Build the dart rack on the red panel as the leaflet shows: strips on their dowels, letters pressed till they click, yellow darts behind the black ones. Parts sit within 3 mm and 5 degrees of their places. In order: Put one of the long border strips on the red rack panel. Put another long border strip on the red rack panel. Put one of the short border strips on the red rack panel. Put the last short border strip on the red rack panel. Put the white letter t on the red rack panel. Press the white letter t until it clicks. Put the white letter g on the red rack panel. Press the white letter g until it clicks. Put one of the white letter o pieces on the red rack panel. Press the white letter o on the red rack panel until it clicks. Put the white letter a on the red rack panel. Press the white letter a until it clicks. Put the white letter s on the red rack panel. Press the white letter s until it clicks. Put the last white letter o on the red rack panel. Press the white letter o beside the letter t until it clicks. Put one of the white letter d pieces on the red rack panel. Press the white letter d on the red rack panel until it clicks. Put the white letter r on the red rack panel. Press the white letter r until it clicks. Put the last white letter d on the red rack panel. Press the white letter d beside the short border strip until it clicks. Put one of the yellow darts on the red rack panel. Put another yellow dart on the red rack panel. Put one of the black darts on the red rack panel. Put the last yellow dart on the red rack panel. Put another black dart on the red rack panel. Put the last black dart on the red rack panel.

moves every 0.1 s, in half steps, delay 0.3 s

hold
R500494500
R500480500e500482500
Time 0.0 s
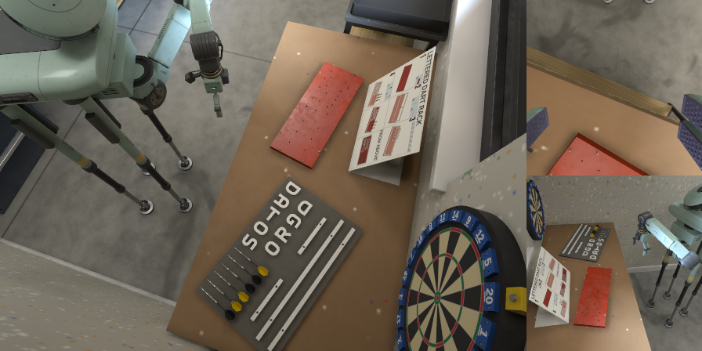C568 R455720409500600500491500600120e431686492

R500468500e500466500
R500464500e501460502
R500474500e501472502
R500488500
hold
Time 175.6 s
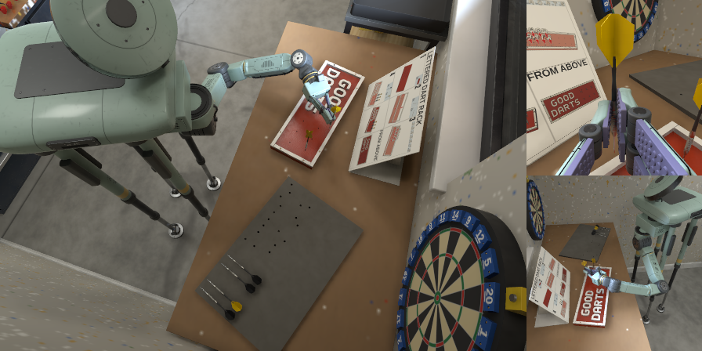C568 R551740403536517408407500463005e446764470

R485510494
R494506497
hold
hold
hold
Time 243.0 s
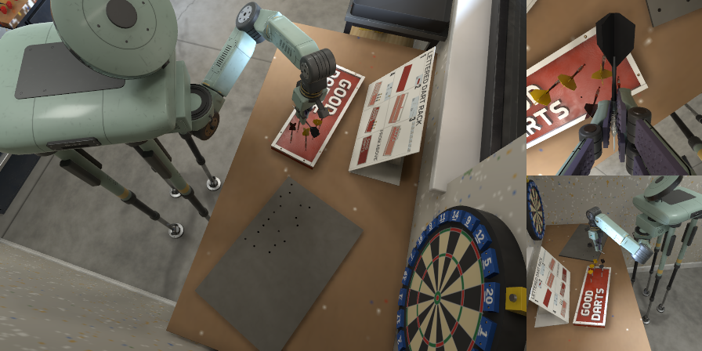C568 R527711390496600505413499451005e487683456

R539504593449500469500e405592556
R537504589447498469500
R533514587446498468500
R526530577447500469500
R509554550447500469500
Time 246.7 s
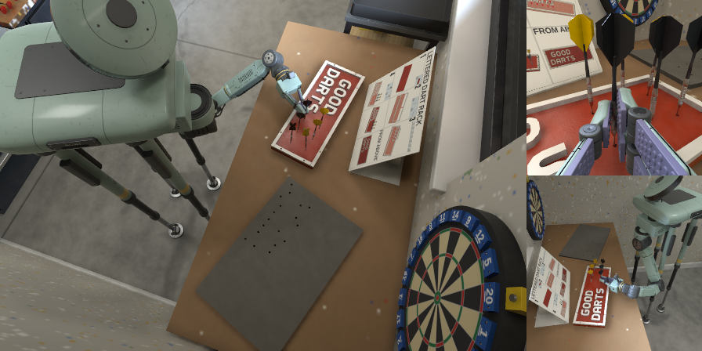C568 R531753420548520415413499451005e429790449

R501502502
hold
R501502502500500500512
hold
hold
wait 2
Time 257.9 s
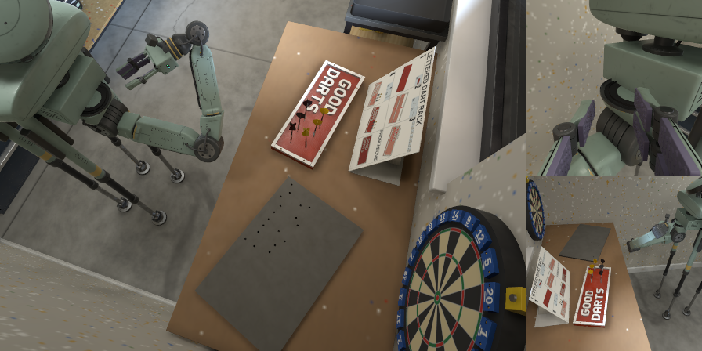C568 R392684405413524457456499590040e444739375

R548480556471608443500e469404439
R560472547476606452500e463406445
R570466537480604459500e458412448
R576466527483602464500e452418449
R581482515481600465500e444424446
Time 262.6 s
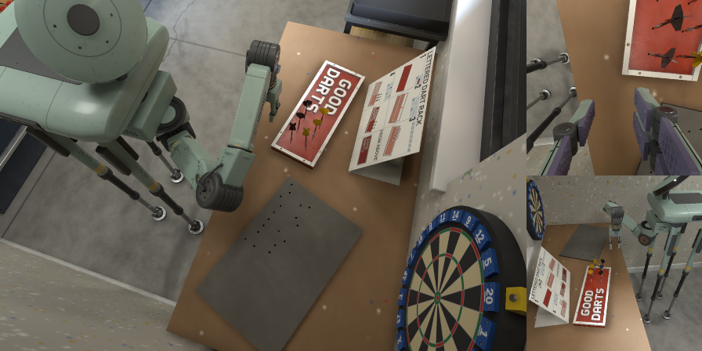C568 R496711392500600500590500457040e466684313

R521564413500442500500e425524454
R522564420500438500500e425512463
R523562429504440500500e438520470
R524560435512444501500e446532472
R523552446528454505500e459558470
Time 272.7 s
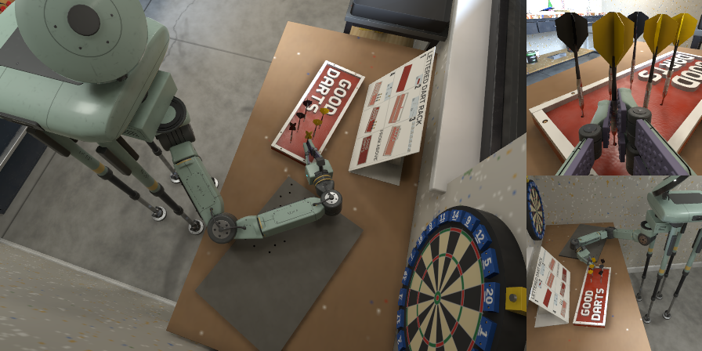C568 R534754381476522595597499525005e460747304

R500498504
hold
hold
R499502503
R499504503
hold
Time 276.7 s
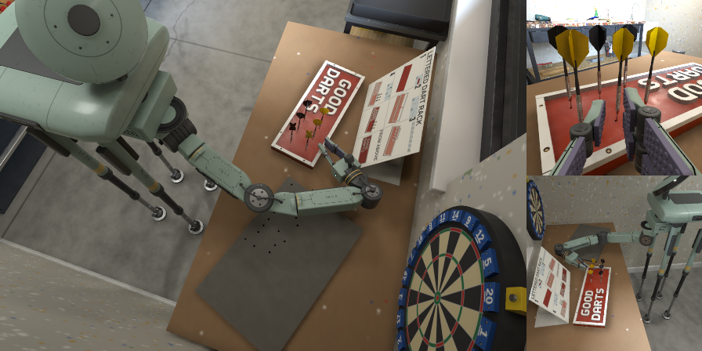C568 R549751380450518584586499551018e489739326

hold
R499500503
R493502513496500497500
R487504523494500497500
R482506530
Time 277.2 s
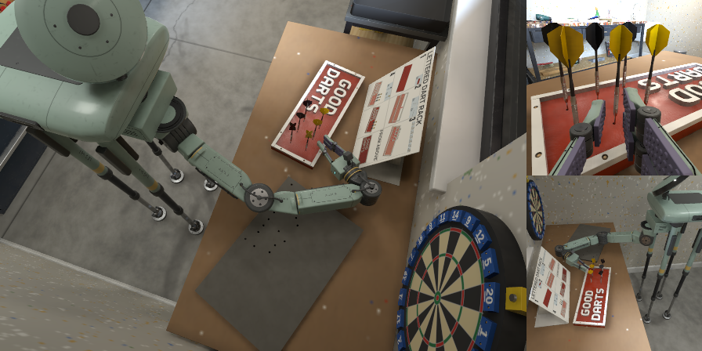C568 R548752383449518584585499552018e489739327

R480508534497500499500
R480508531
R484506525
R487506518
R493506513
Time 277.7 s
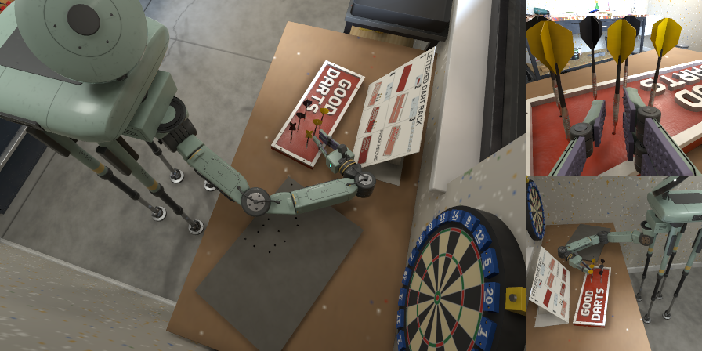C568 R544753390449522583585500552018e487740324

hold
R498500501
R500500500500500500482
R500500500
hold
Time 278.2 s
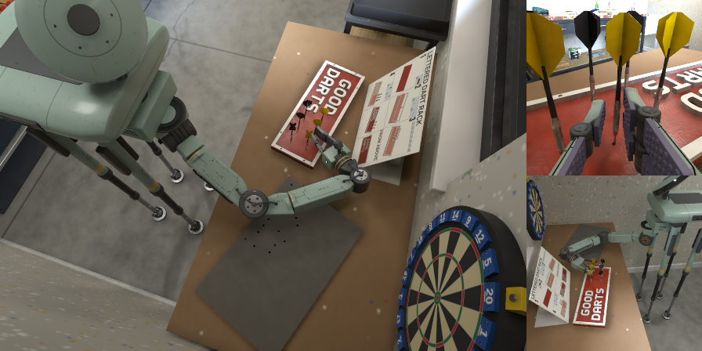C568 R542754393449522583585500552018e485742322

hold
hold
hold
hold
hold
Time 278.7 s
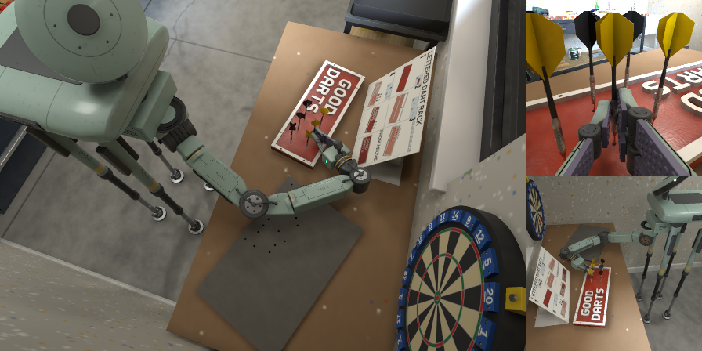C568 R542754393449522583585500552006e485742322

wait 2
R500498500
R500494500
R500492500
hold
R500496500
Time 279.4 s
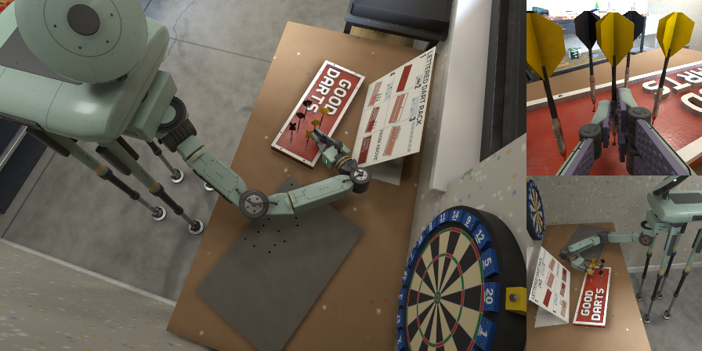C568 R542754393449522583585500552005e485742322

hold
R499500498
hold
R497506499
R497506499
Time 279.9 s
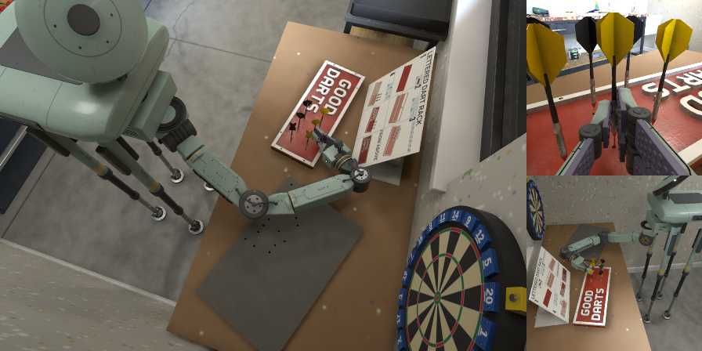C568 R542753393449522583585500552005e485742322

R499506498
R499506498
R500506500
hold
hold
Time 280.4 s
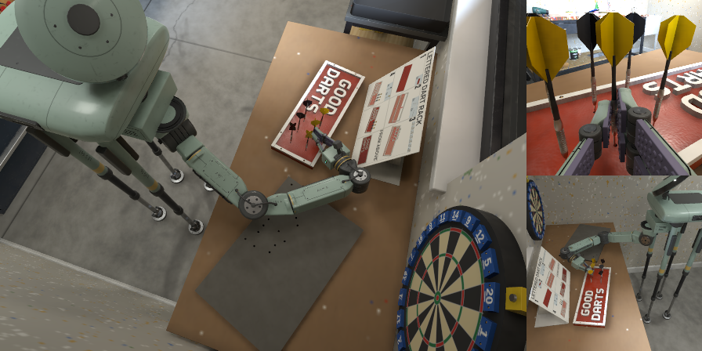C568 R541754393449521583585499552005e484743322

R500504500498500501512
hold
hold
hold
hold
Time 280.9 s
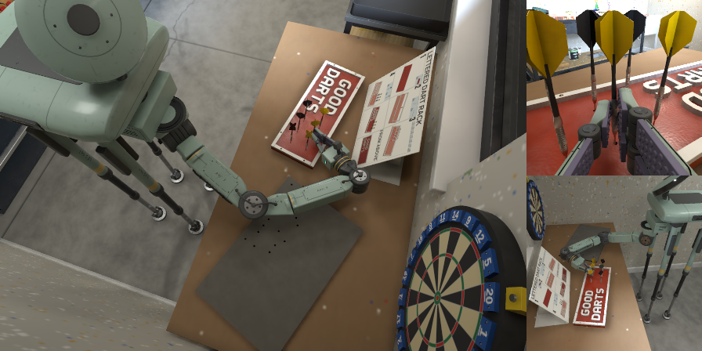C568 R541755393449521583585500552009e484743322

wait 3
R501496502
R502492504502500499500
hold
R500502500
hold
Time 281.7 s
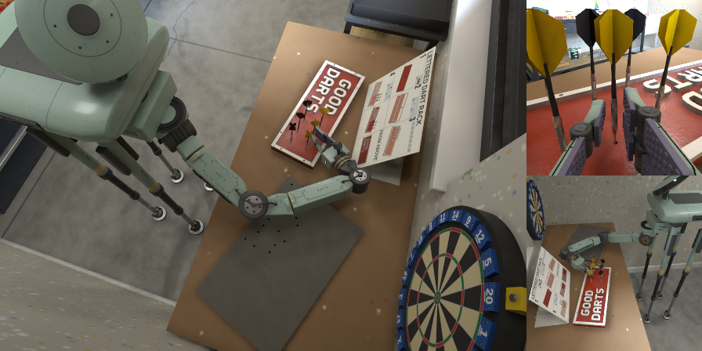C568 R542755393449522583585500552018e485743322

hold
R500500500500500500482
hold
hold
hold
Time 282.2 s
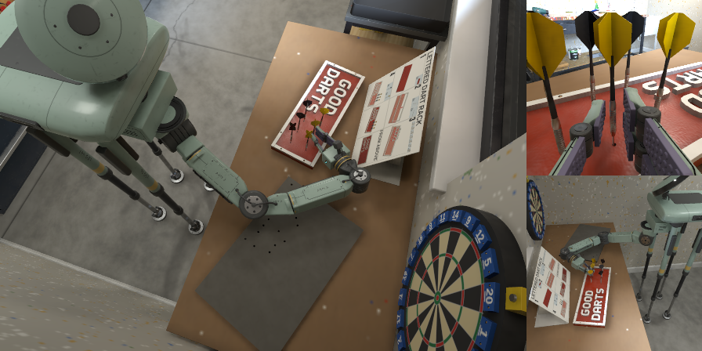C568 R542754393449521583585499552018e485743322

hold
hold
hold
hold
hold
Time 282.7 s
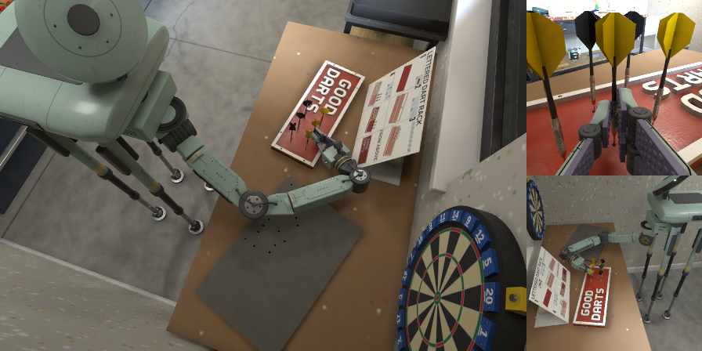C568 R542754393449521583585499552006e485743322

hold
R500498500
R500494500
R500492500
hold
R502496499501500502500
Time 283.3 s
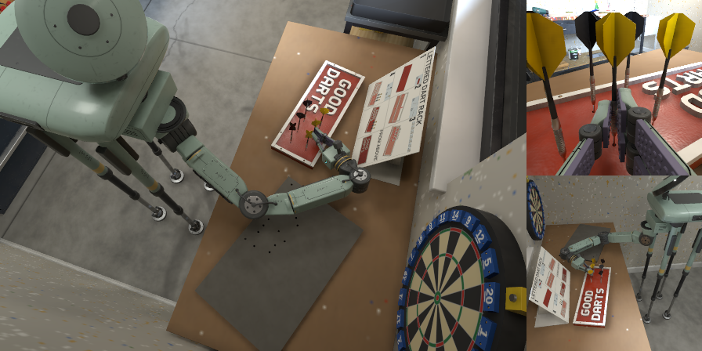C568 R542754393449521583585499552005e485743322

hold
R499500498
R497502499
R497506499
R497506499
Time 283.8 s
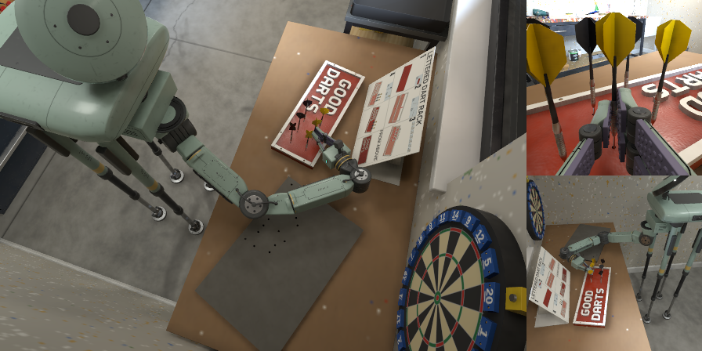C568 R542753393449521584585500552005e485742322

R497506499
R497506499
R500506500
hold
hold
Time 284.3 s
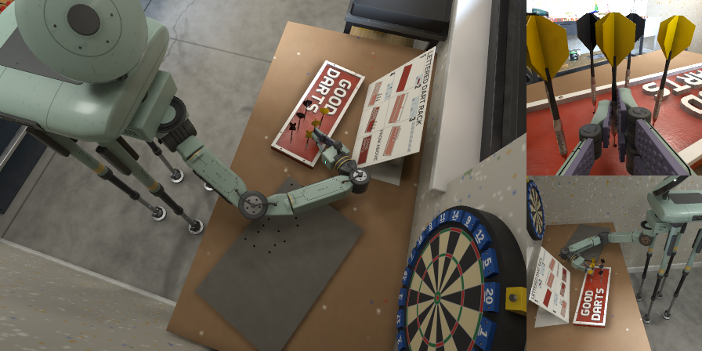C568 R541754393449520584585499552005e484743322

R497502499498498501512
hold
R500502500
hold
hold
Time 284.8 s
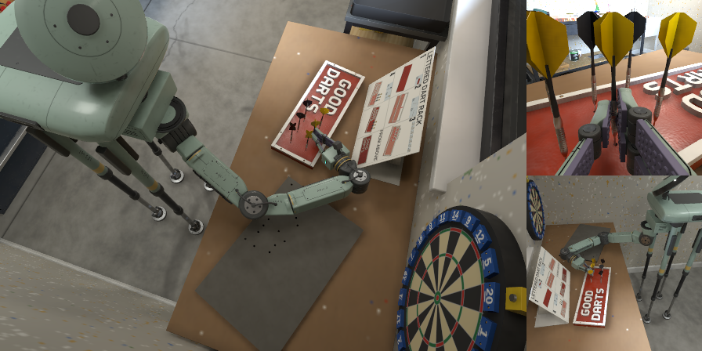C568 R541755393449520583585500553008e485743322

hold
R503496501
R503494501502500499500
hold
R500502500
hold
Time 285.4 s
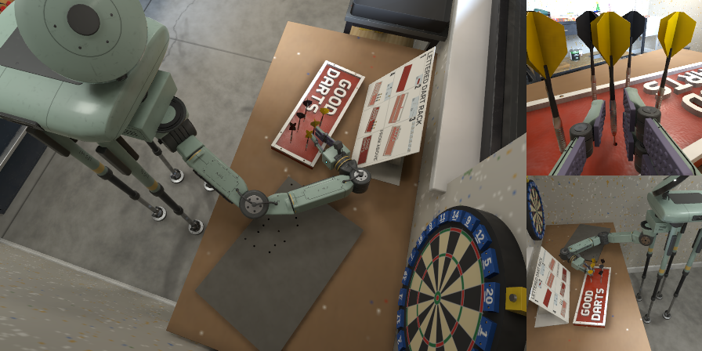C568 R542754393448521583585500553018e485743323

R500502500500502500482
hold
R500500500500500500500
hold
hold
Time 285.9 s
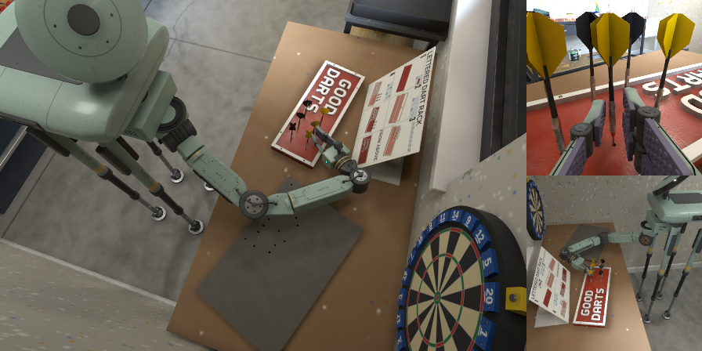C568 R542754393449520584585499552017e485743323

hold
hold
hold
hold
hold
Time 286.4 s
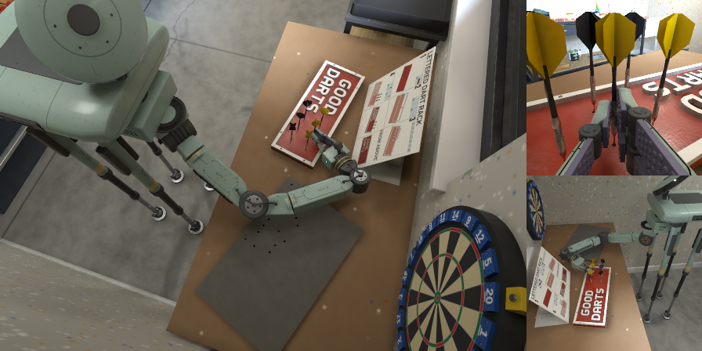C568 R542754393449520584585499552005e485743323

R500498500
R500494500
R500494500
R500494500498500501500
R500496500
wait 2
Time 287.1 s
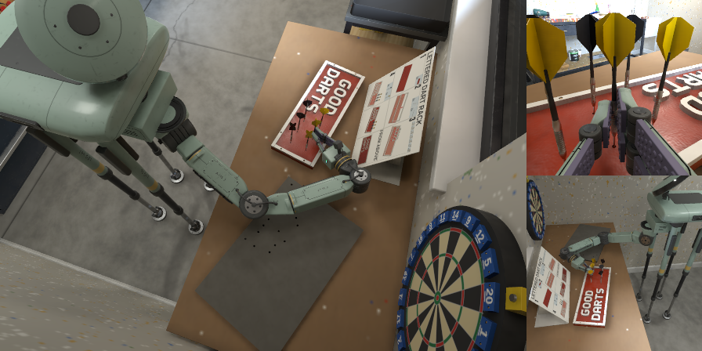C568 R542753393449520584585499552005e485743322

R497502499
R495504498
R497506499
R497508499
R498508501
R498506501
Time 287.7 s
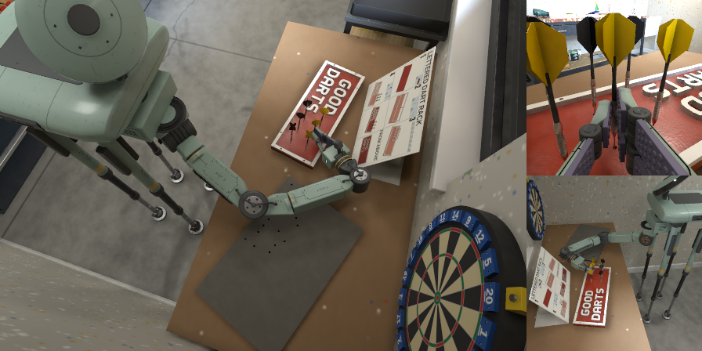C568 R541753393449521584585499552005e484743322

hold
hold
R500500500500500500500
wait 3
R500500500500500500512
hold
hold
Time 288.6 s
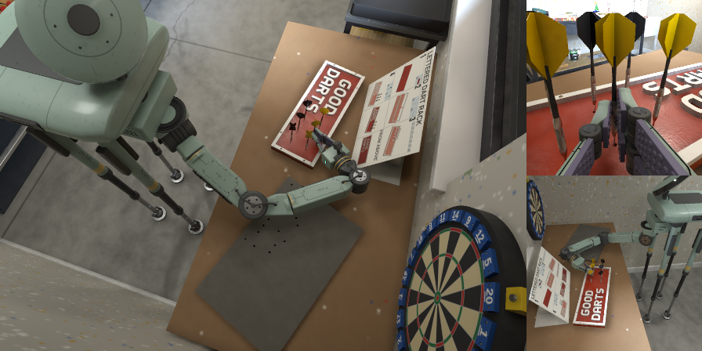C568 R541754393449520584585499552005e484744322

hold
hold
hold
R513496477498500501522
R523492458
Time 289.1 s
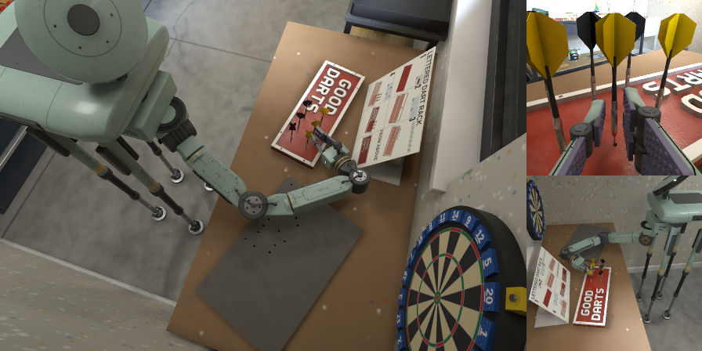C568 R541754393449520584585499552018e484744322

R519494467
hold
R500500500
hold
hold
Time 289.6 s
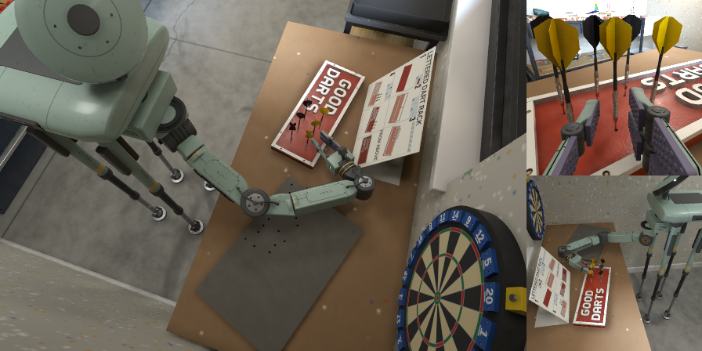C568 R545753387449521584585500552034e486741323

hold
R511496483
R523488463
R526470447500504500500
R522452440500512500500
R517438434503522501500
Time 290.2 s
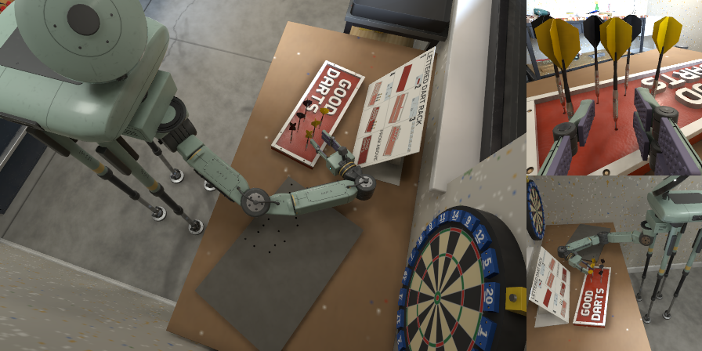C568 R545753386449521584585500552040e487741324

R509438433505528502500
R500450425504528500500
R489462417503526501500e444488444
R476476422503520501500e442492447
R463488440501510502500
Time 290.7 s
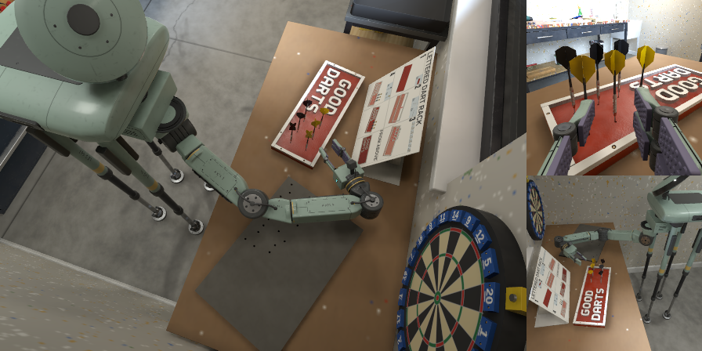C568 R551741370462519590592499539040e484735319

R458502473500504500500
R462512500
R474512507
hold
R500500500
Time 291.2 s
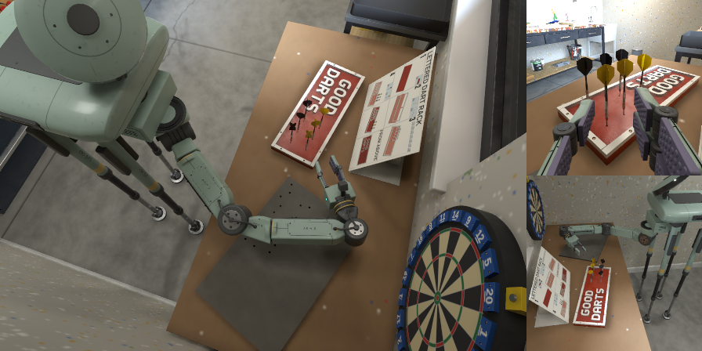C568 R544735353476518595597499525040e470734307

hold
hold
hold
hold
hold
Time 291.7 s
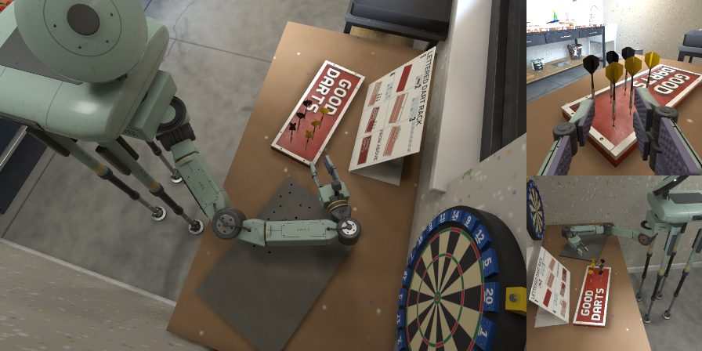C568 R541736354475518595597499525040e466736305

hold
hold
hold
hold
hold
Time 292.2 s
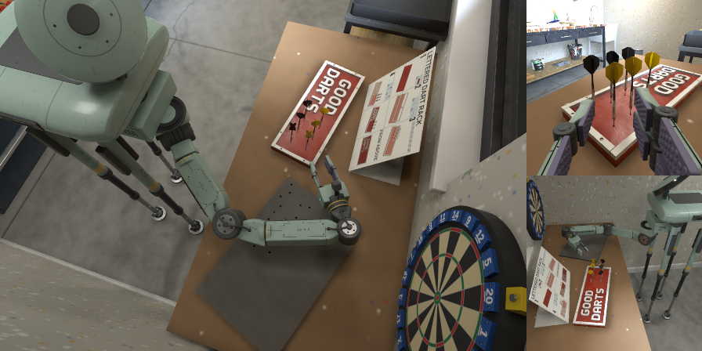C568 R541736354475518595597499525040e467736305

hold
hold
hold
hold
hold
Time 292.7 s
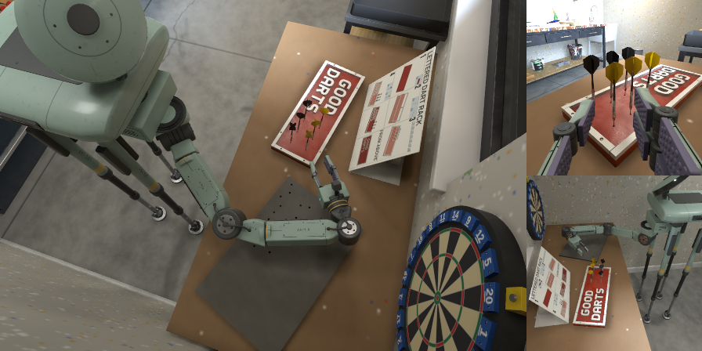C568 R541736354475518595597499525040e467736305

done
